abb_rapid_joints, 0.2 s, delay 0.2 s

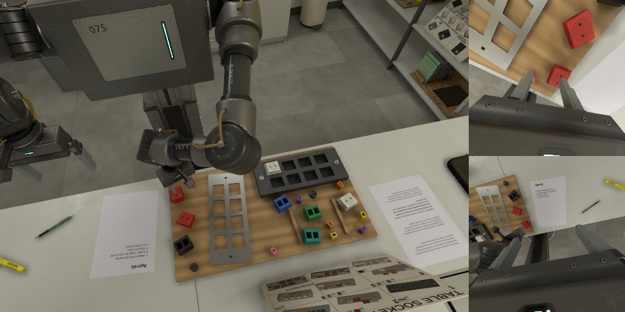R joints 123 33 -102 140 -72 23 -162, 367 -203 428, 0 0 -100, 0 -100 0, 110. L joints 71 -9 -119 109 -72 -26 47, 275 2 91, 0 1 -100, 31 -95 -1, 54. Torso joints 849. Base. Camera 745 130 935, -54 7 -84, 20 98 -4
T_ROB_R: MoveAbsJ [123.1,32.6,-102.0,140.1,-72.4,22.5,-162.0], vmax, fine, tool0;
T_ROB_R: g_MoveTo 110.0;
T_ROB_L: MoveAbsJ [70.7,-8.8,-118.8,109.2,-72.2,-26.1,46.6], vmax, fine, tool0;
T_ROB_L: g_MoveTo 53.9;
Set_torso [848.8];
Set_base [0.0,0.0,0.0];

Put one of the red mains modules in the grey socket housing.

T_ROB_L: MoveAbsJ [69.2,-13.0,-119.2,101.5,-70.3,-24.6,36.0], vmax, fine, tool0;
